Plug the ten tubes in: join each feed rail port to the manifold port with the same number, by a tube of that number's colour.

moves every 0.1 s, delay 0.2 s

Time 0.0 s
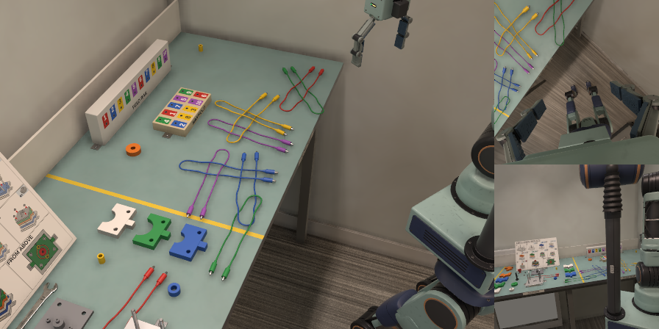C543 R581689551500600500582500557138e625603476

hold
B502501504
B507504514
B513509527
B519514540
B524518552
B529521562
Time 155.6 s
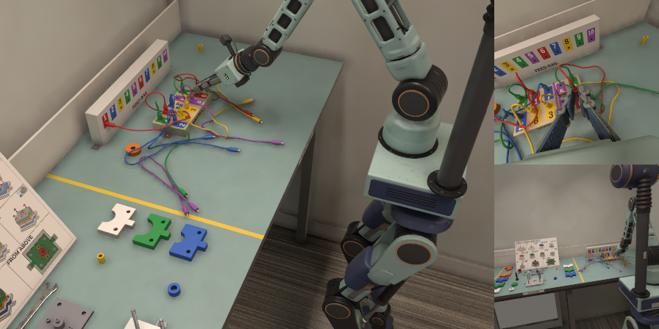C543 R463738589432564535546501589010e553620542

hold
R500499500
hold
hold
R500501499
hold
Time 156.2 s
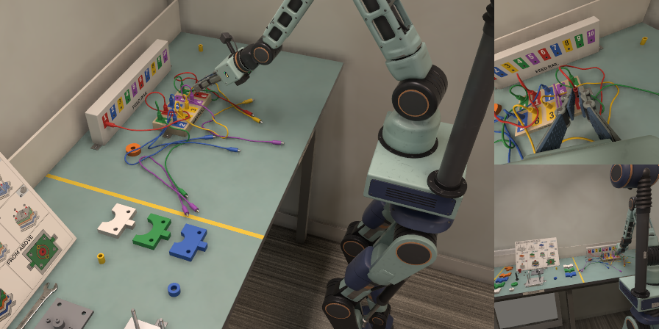C543 R463737589432564535546501589010e554619541

R501502499
R501503499
R500504500
R500504500
R501505500500500499500
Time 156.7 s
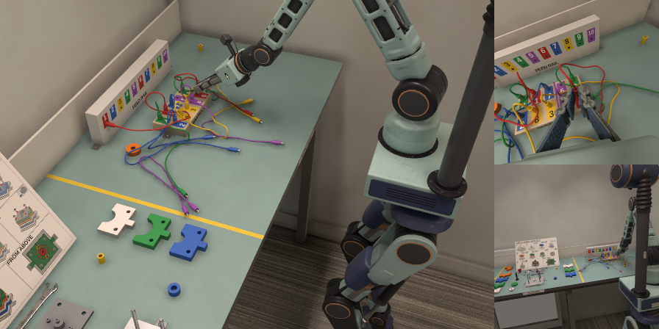C543 R463738588432564535546501589010e553620542

R501507500
R501508500499500498500
R501509500
hold
hold
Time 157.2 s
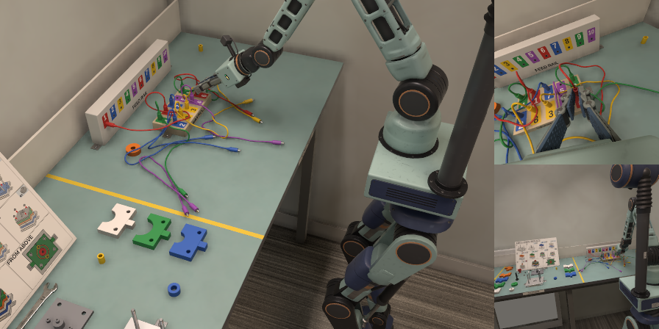C543 R463738588431564535546501589010e553620542

R501511500
R501512500498501497500
R501513500498501496500
R502514500498500496500
hold
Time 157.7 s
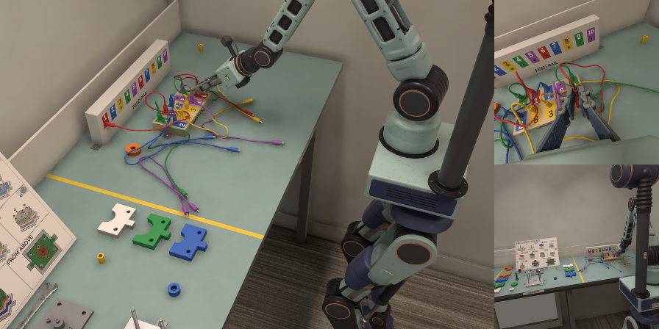C543 R463738588432564536547501588010e552620541

hold
R502518499
R503521499497500495500
R504525499497500494500
R503525499497500494500
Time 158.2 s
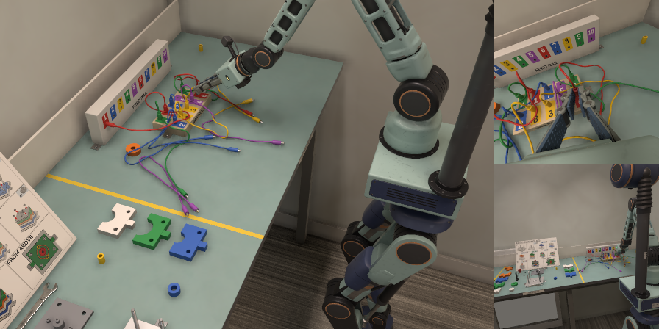C543 R464739588431564535546501589010e552621542

R503526499
R502526500
hold
R502522500
R502522500
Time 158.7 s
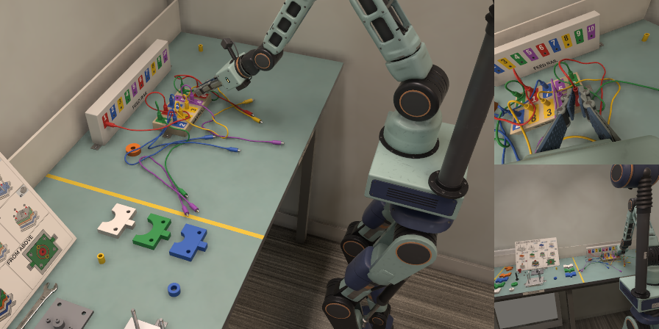C543 R463741588431564535546501589010e551622543

hold
hold
R503520499
R502514499498501496500
R502508499499501497500
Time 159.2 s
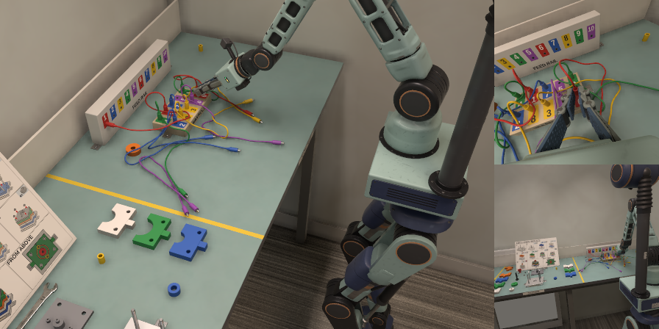C543 R463741589431564535546501589010e551622543

R501502500499500499500
R500498500500500500500
R500497500
hold
hold
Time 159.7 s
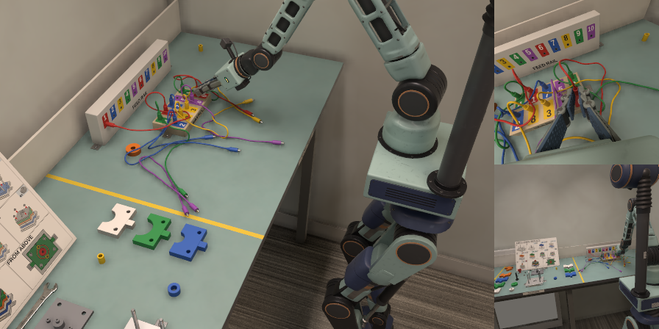C543 R463741589432564535547500589010e552621542

R501500500
hold
R500500500500500500500
hold
hold
hold
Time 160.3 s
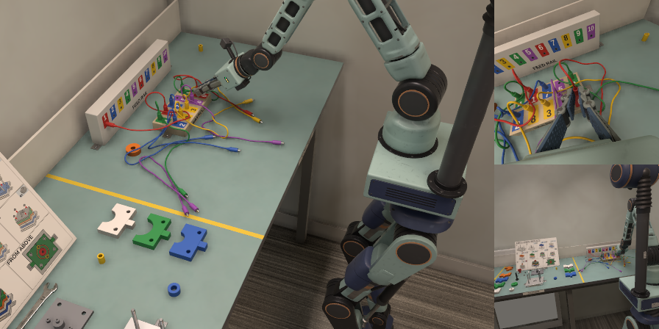C543 R463741589432564535546501589010e551621542

hold
hold
R500500500500500500512
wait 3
R501499500
R502492499500500501500
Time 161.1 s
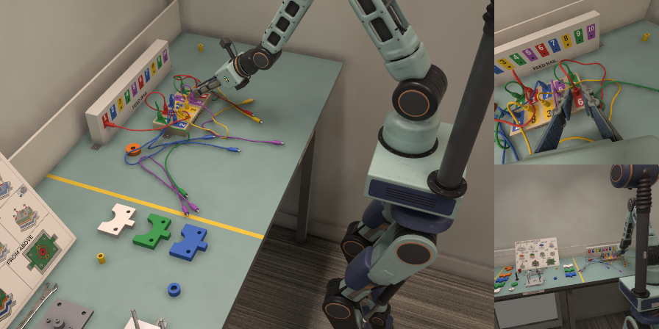C543 R463740589432564535546501589022e552621542

R503483498
R505472497499500499500
R507462496497500497500
R508451496494501494500
R508447494490501490500
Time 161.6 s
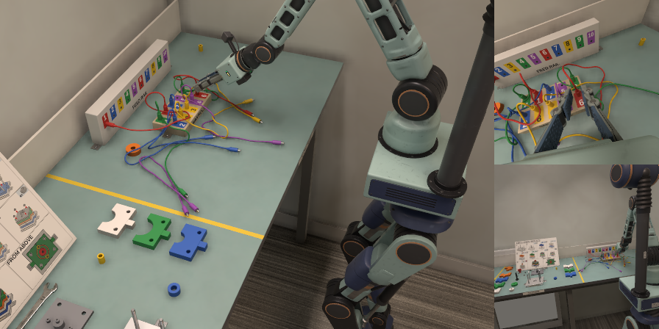C543 R465731588432565535547501589022e561614538

R505451486487502487500
R502458475484502484500
R497474458483502483500
R494488449483503483500
R492499445484503482500
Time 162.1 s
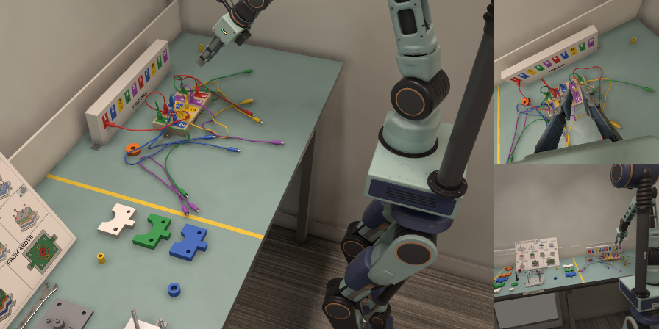C543 R468706579450584520550510586023e574607533

R491504444484502482500
R491508445484502482500
R491509445484503482500
R492512446485503482500
R493514446485503481500
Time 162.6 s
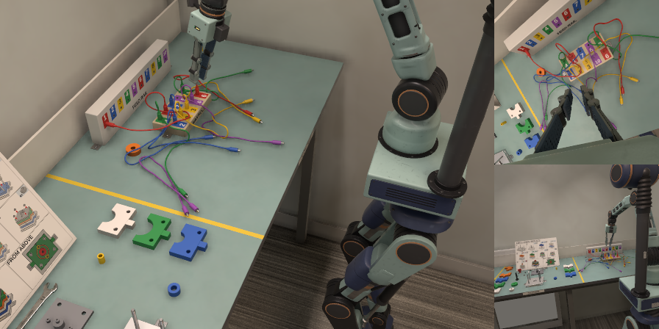C543 R465706549482598494559515579023e557615535

R494516446485503481500
R495519447486503481500
R496521449486503481500
R497523450486503482526
R498525450487502481500
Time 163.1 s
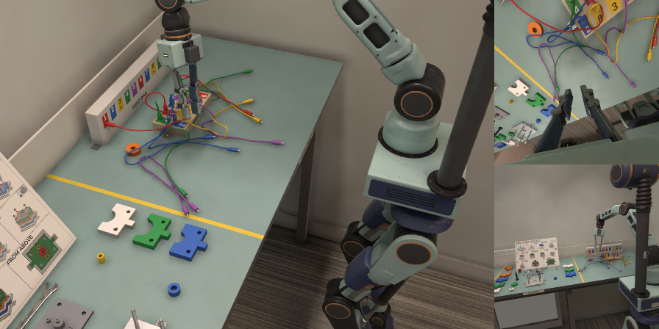C543 R462714520517593469569512572022e534635535

R499527450487502481500
R498531450489502483500
R499532453491502486500
R500531460494501491500
R501529470496501495500
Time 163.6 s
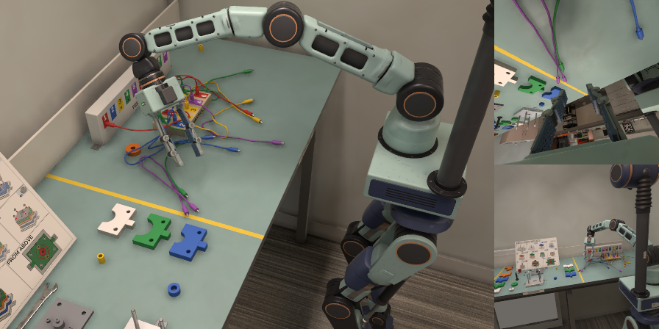C543 R461729493545573449574502567048e515665528

R501522483
R500514493
R499507498
hold
hold
